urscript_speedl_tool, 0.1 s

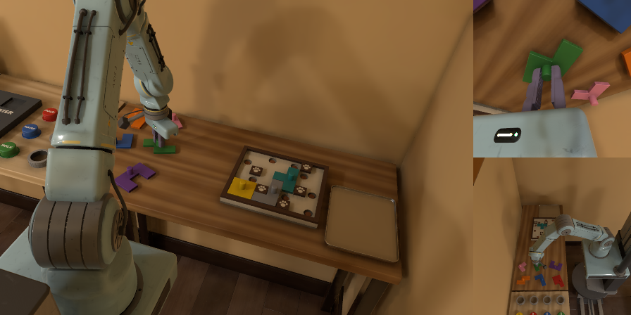R -178 701 885, -1 100 0, -68 -1 73, 15. Base. Camera 726, 5 65 76, 100 -7 0

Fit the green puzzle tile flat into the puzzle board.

speedl(in_tool([0.000, 0.001, -0.080, 0.00, 0.00, 0.00]), a=5)
rq_move(238)
set_base([0.000, 0.000, 0.00])
